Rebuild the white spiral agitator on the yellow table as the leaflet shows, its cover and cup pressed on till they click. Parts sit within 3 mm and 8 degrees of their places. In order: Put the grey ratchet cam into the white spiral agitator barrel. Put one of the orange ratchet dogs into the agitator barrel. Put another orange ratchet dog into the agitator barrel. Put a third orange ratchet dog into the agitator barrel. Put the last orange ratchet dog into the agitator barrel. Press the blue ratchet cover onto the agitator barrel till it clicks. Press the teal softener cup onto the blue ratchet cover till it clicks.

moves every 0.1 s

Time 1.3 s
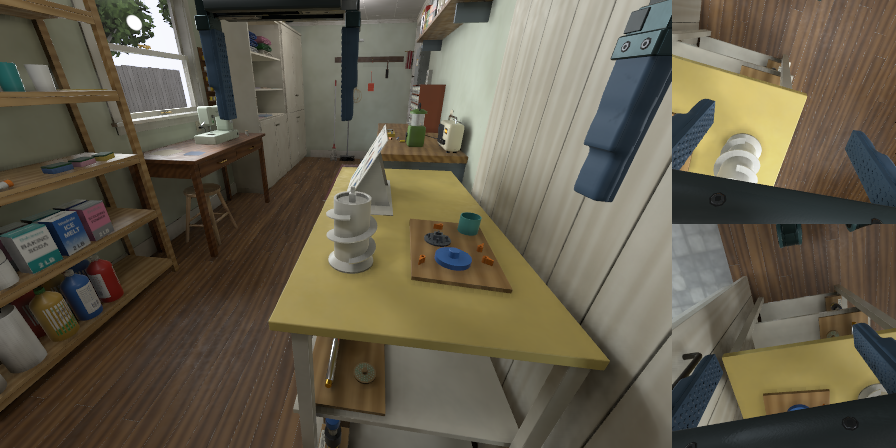C527 R555514289500600500400500508110e602482236 L488506324499600501400499509110e439476273 E505527

hold
R500498500 L500498500
R500493500e500493500 L500493500e500493500
R500487500e500486500 L500487500e500485500
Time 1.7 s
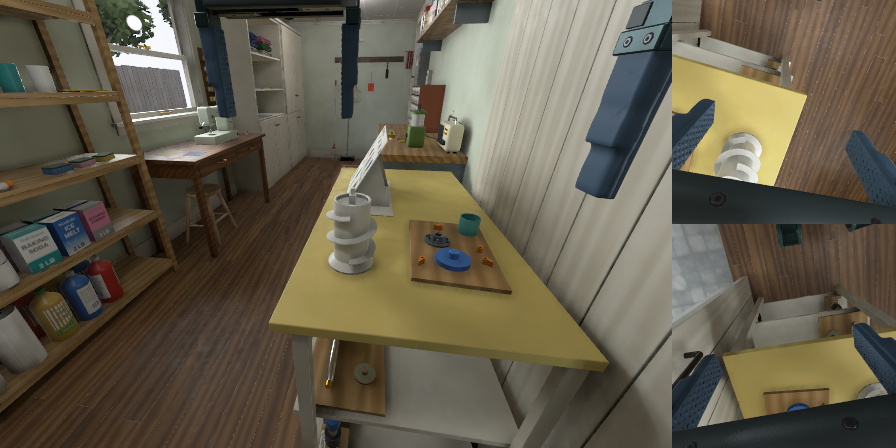C527 R555514289500600500400500508110e602483236 L488506324499600501400499509110e439477273 E505527

R500481500e500480500 L500481500e500480500
R500476500e499478500 L500476500e501479501
R500474500e499478500 L500474500e502479501
R500477500e499479500 L500477500e501479500
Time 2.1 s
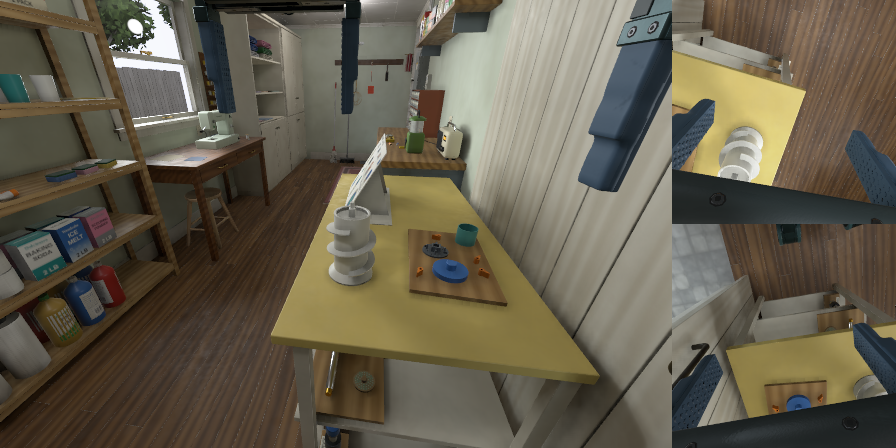C527 R555513289500600500400500508110e602482236 L488505324499600501400499509110e439476273 E505527

R500478500e499479500 L500478500e501479500
R500480500e500480500 L500480500e500480500
R500481500e500480500 L500480500e499480500
R500481500e501480500 L500481500e499480500
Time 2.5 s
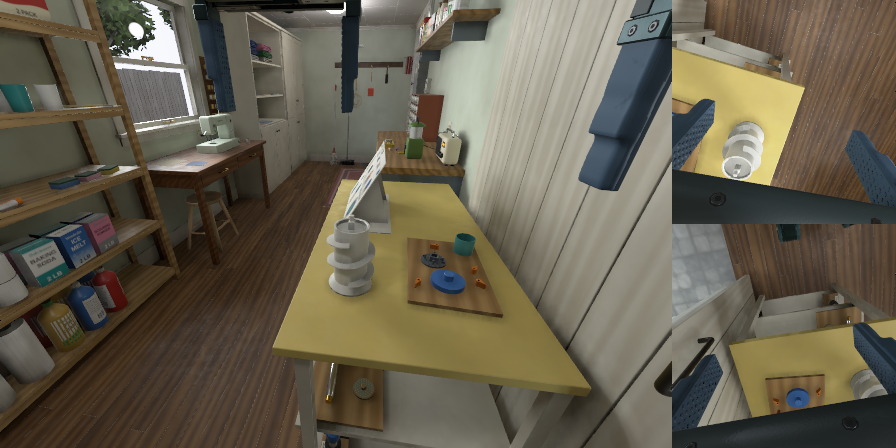C527 R555513289500600500400500508110e601483236 L488504324499600501400499509110e439477273 E505527

R500479500e500479500 L500479500e500479500
R500480500e500479500 L500480500e500479500
R500480500e500479500 L500480500e500479500
R500479500e500479500 L500479500e500479500
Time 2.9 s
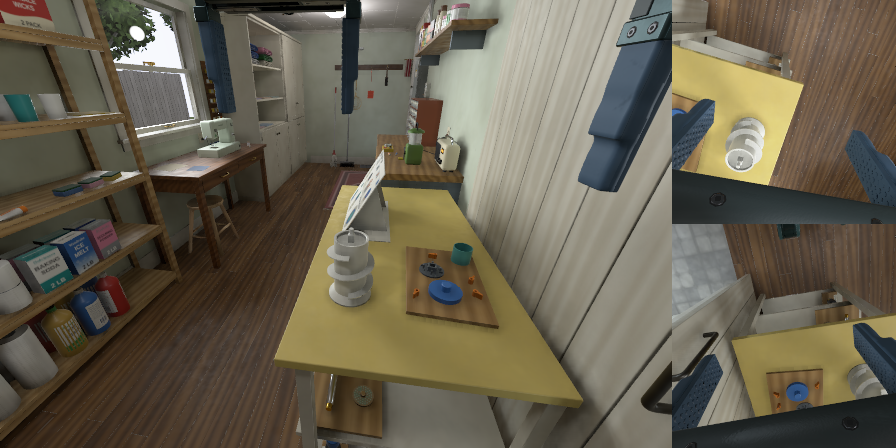C527 R555513289500600500400500508110e601482236 L488505324499600501400499509110e439476273 E505527

R500479500e500479500 L500479500e499479500
R500484500e502481500 L500485500e498479499
R500491500e502486500 L500491500e497484499
hold
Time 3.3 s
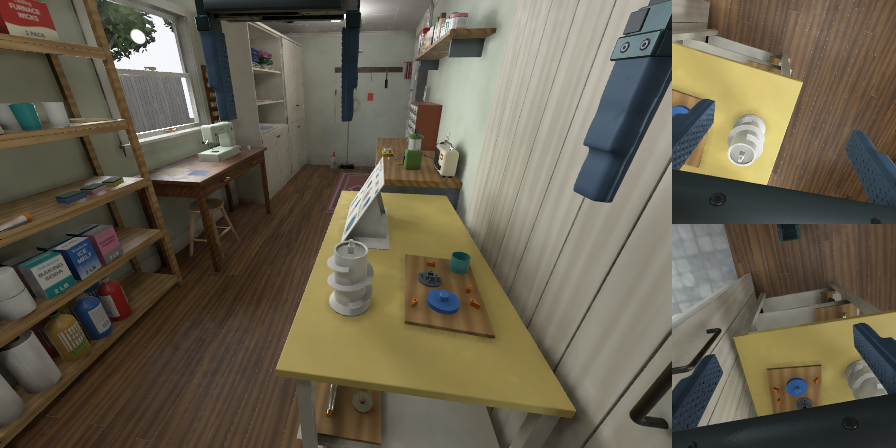C527 R555515289500600500400500508110e602483236 L488507324499600501400499509110e439476273 E505527

hold
R500499500
hold
hold
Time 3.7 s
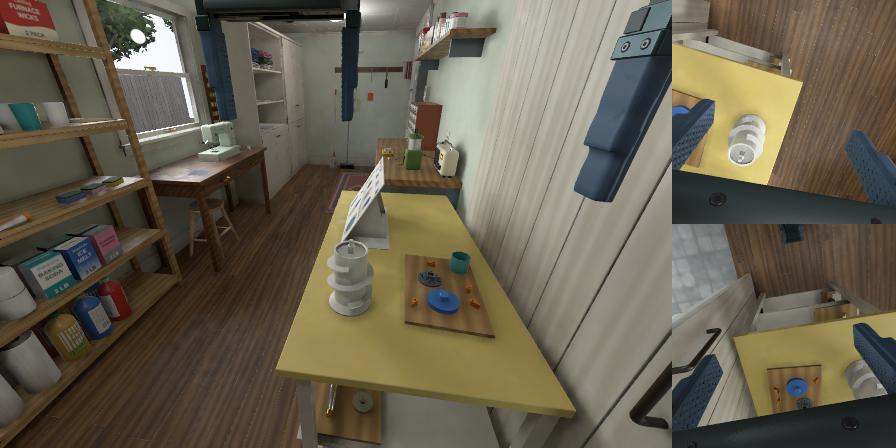C527 R555514289500600500400500508110e602482236 L488506324499600501400499509110e439476273 E505527

B502500503
B510503514
B522506530
B534510547
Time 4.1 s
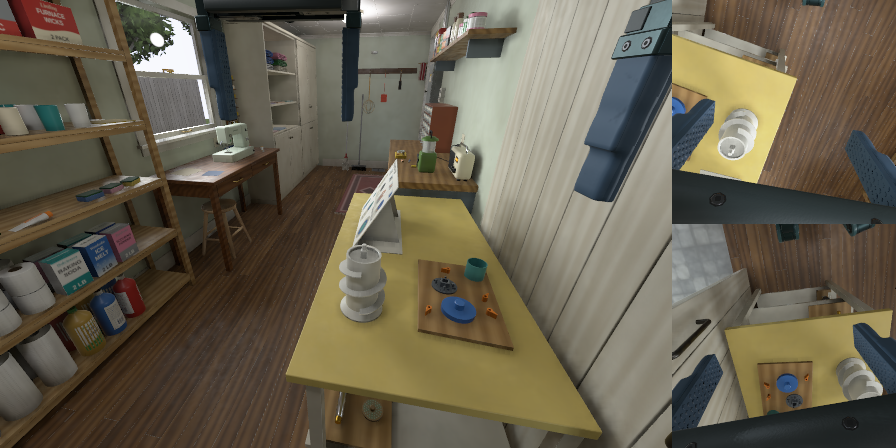C527 R555514289500600501400500508110e602482237 L488506324499600501400499509110e438476274 E505527

B543513559
B547514565
B545514563
B540513558
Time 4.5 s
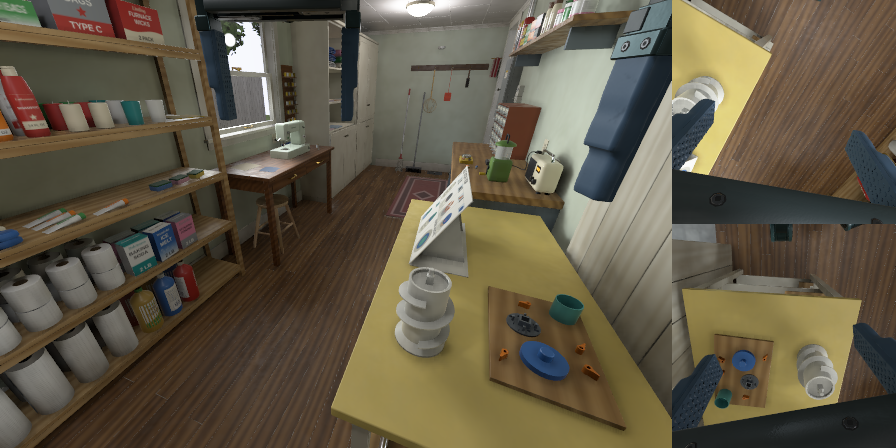C527 R555514289500600500400500508110e603482231 L488506324499600501400499508110e440476272 E505527

B532510547
B521506530
B509502512
B501500502
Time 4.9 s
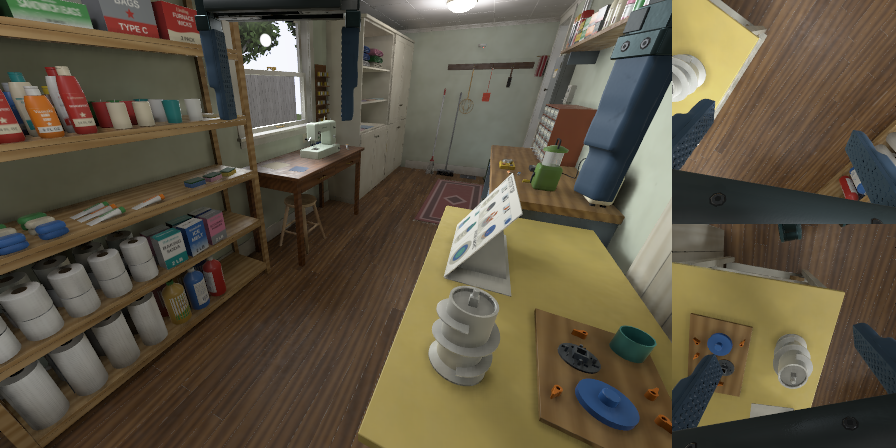C528 R555514289500600500400501508110e602482236 L488506324500600500400500509110e439476272 E505527

B499500500
B501500503
B504501505
B505501506
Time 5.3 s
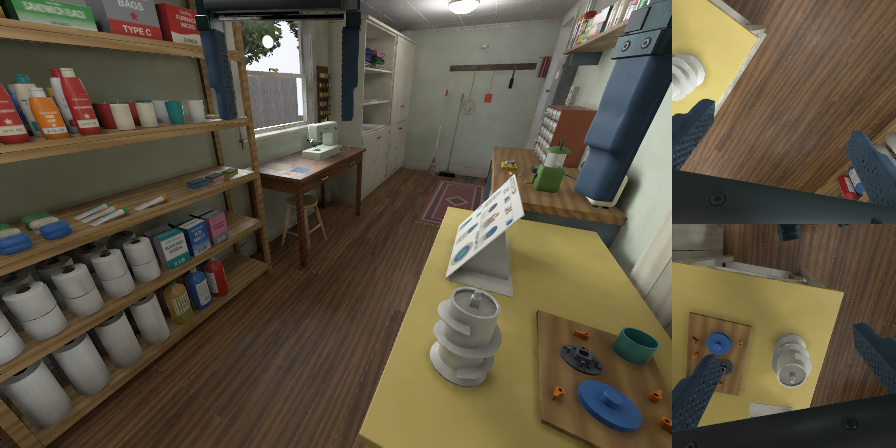C527 R555514289500600500400500508110e602482236 L488506324499600501400499509110e439476273 E505527

B505501507
B506501508
B507502509
B507502509
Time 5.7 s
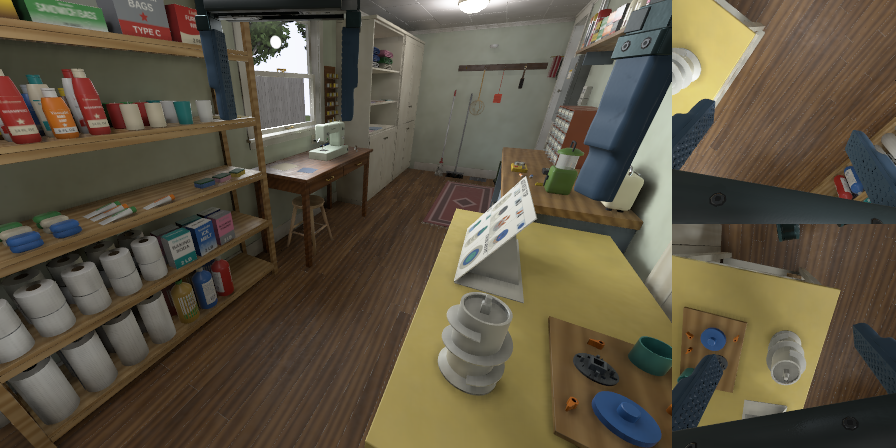C527 R555514289500600500400500508110e602482235 L488506324499600501400499509110e439476273 E505527

B508502511
B508502512
B509502512
B509503513
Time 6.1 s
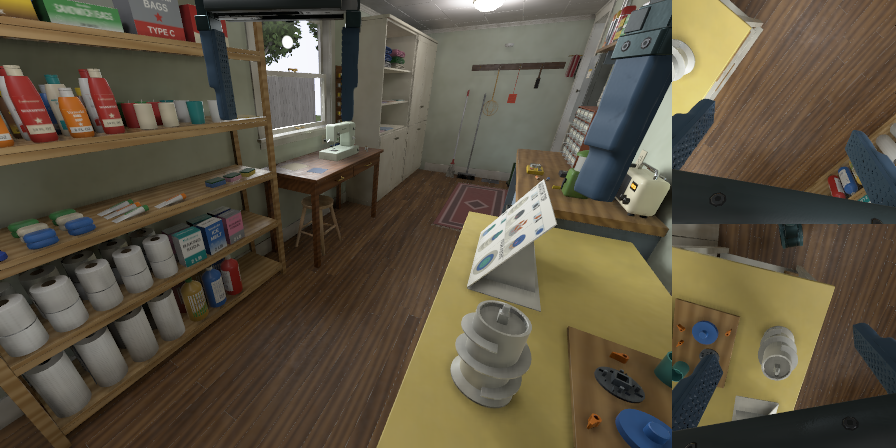C527 R555514289500600500400500508110e602482235 L488506324499600501400499509110e439476273 E505527

B510503513
B510503514
B510502514
B510502515
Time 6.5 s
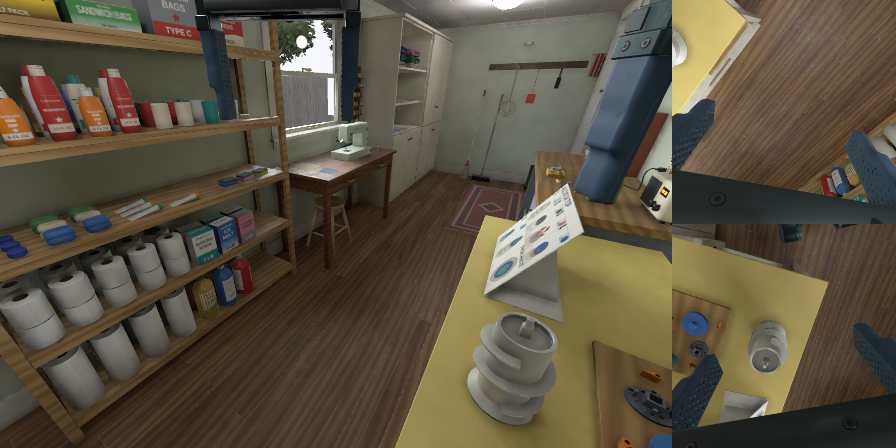C527 R555514289500600500400500508110e602482235 L488506324499600501400499509110e439476273 E505527

B511503515
B511503514
B510503514
B510503514
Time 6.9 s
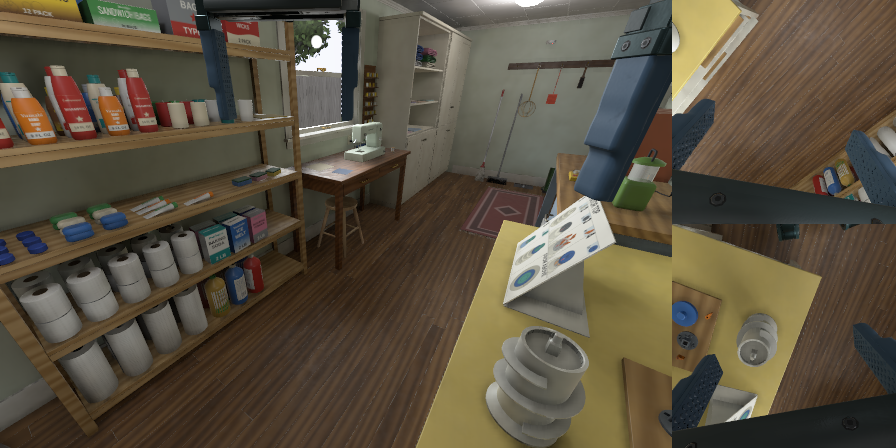C527 R555514289500600500400500508110e602482235 L488506324499600501400499509110e439476273 E505527

B510502514
B510502514
B509502513
B509503512
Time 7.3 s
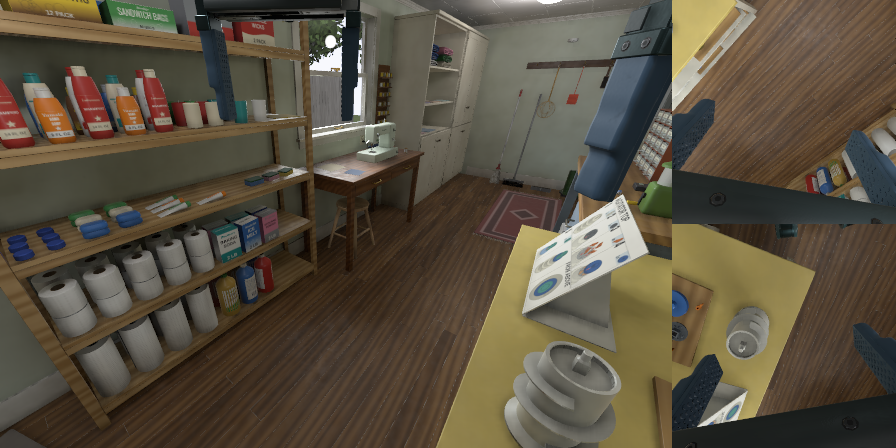C527 R555514289500600500400500508110e602482235 L488506324499600501400499509110e439476273 E505527

B508502511
B507502510
B507502510
B506502509
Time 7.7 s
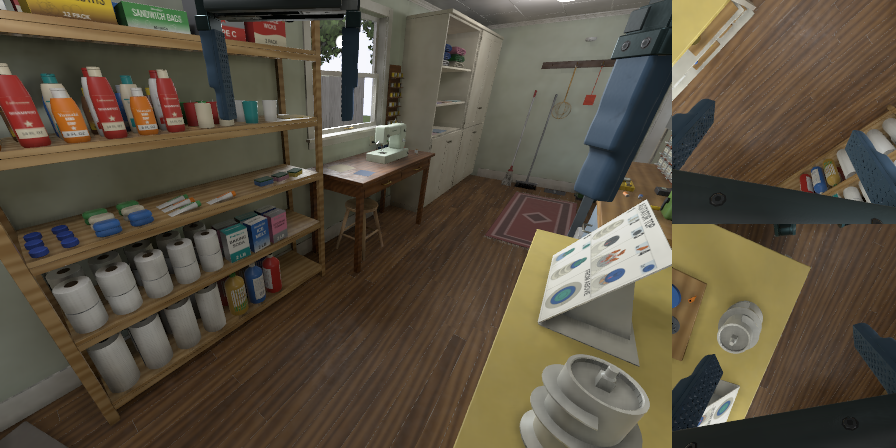C527 R555514289500600500400500508110e602482236 L488506324499600501400499509110e438476273 E505527

B506501508
B505501506
B504501505
B503501504
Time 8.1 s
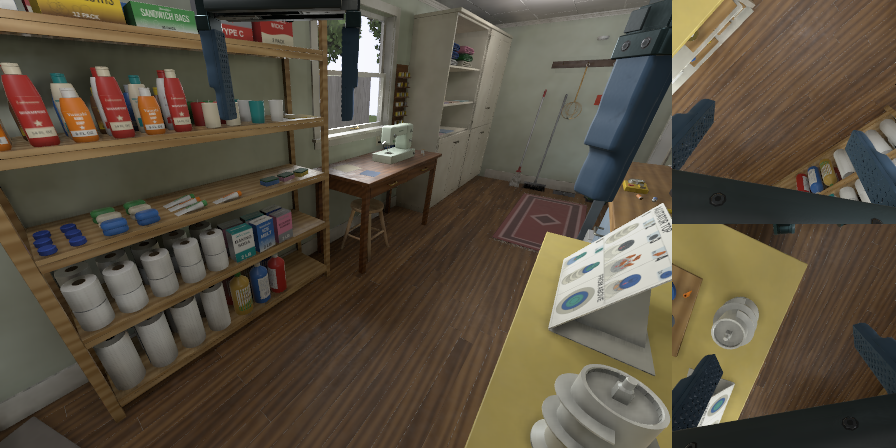C527 R555514289500600500400500508110e602482236 L488506324499600501400499509110e439476273 E505527

B502500503
hold
hold
hold
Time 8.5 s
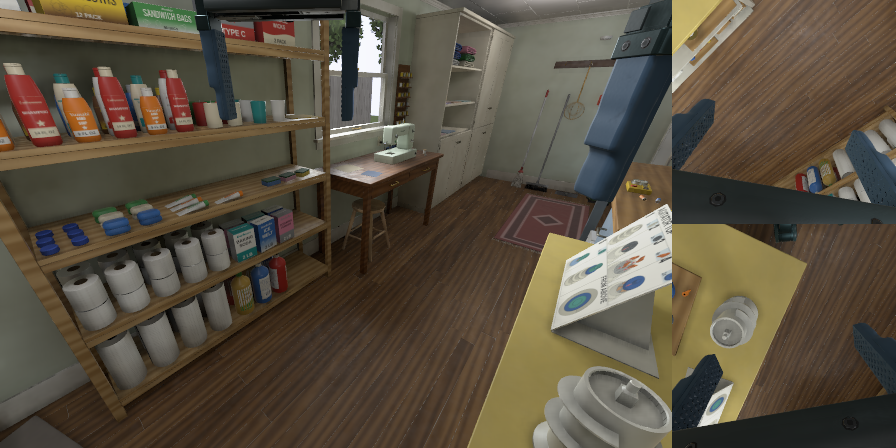C527 R555514289500600500400500508110e602482236 L488506324499600501400499509110e438476273 E505527

hold
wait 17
E499500
E485503
E458509
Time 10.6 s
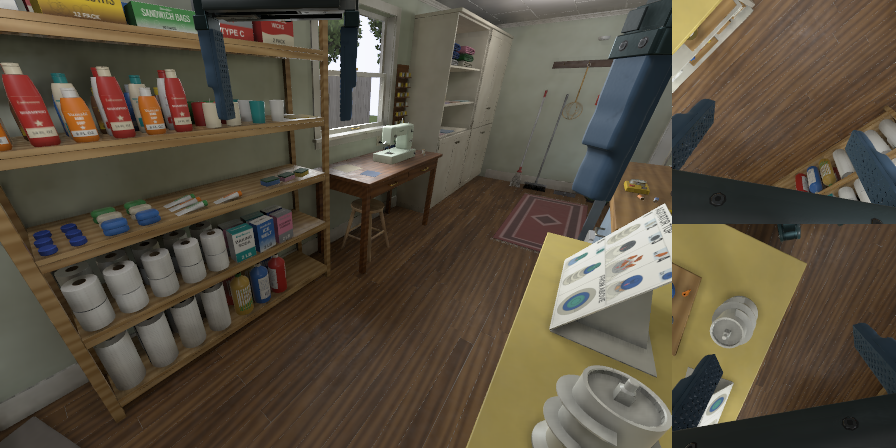C527 R555514290500600500400500508110e602482237 L487506324499600501400499508110e438476273 E505527

E423516
E392522
E371527
E364528
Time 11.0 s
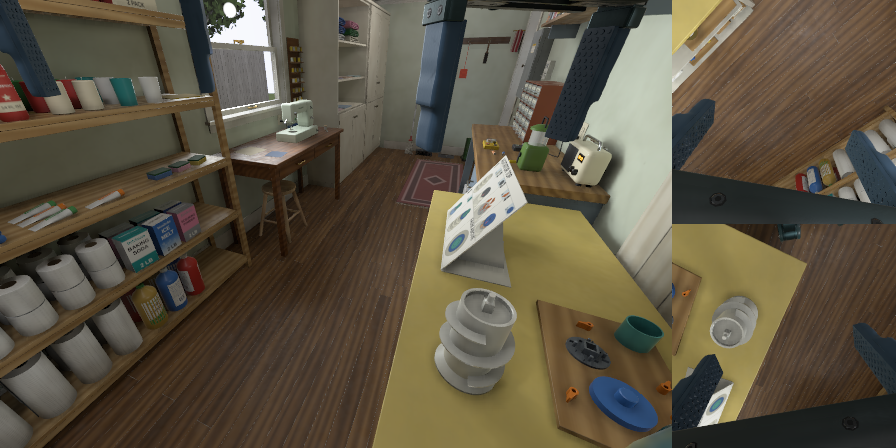C532 R526513307500600500405500468110e590481277 L451505312499600500405499468110e426474245 E481531

E372527
E394522
E428515
hold
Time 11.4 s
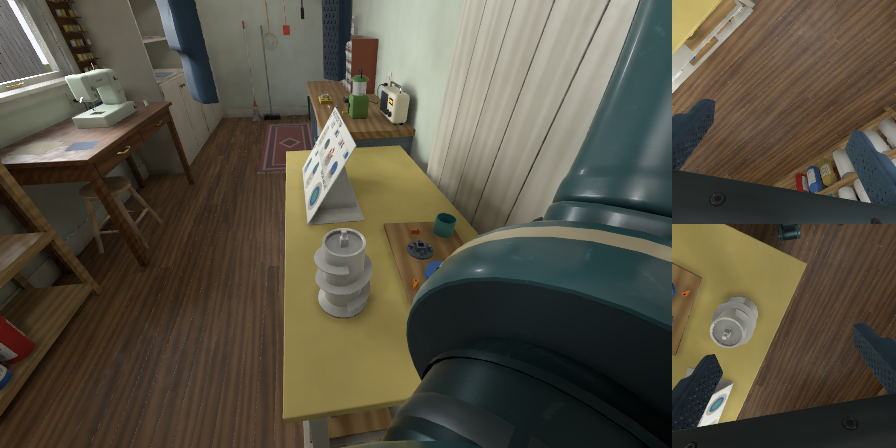C538 R490511311500600500429500430110e560479313 L419503283499600500429499430110e426472212 E455537

hold
hold
hold
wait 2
R501501501500500500460
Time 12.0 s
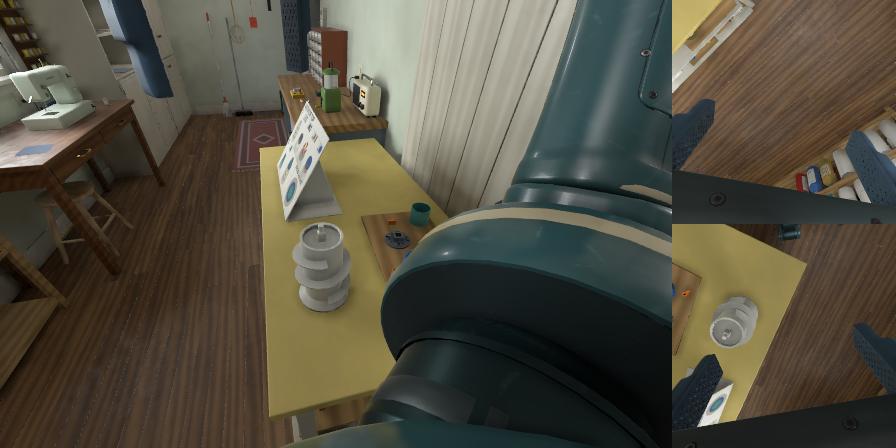C539 R482510310500600500436500424110e553478318 L415502276499600500435499424110e428472206 E450538

R504507506500500500460
R508514512500501500460
R512522519500506500460
R516529525500511500460
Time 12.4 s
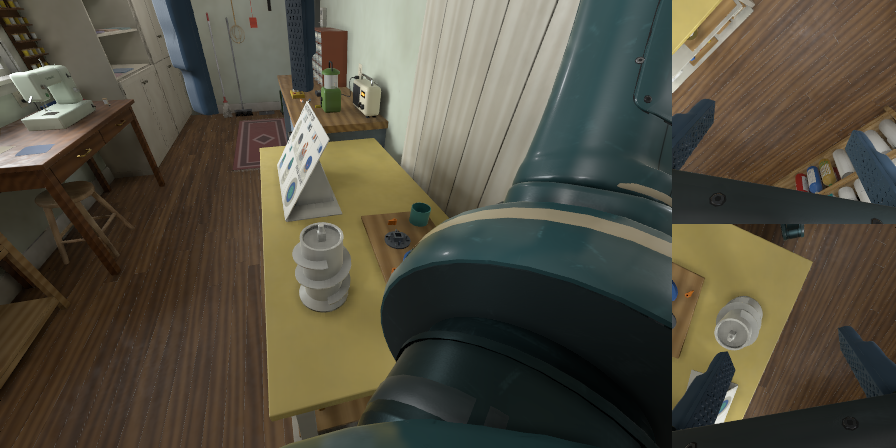C539 R485516315500600500433500426083e557482321 L415502276499600500435499424110e428472206 E450538

R521536531500517500460
R523540535500522500463
R523541535500525500500
R522539533500526500500
